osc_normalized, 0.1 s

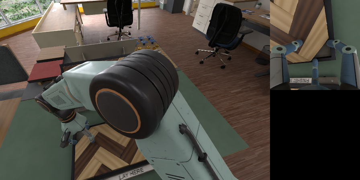R 356 343 37, -10 -11 -99, 69 71 -15, 76, tips 0 -48 147, 39 23 146, -39 23 147. Base. Camera 56 188 601, 66 -19 -72, -27 -96 0

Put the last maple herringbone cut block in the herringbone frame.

[0.001, -0.017, 0.001, 0.000, 0.000, 0.000, -0.10, 0.000, 0.000, 0.000, 0.006, 0.001, 0.000, 0.000, 0.000, 0.000, 0.000, 0.000, 0.000]
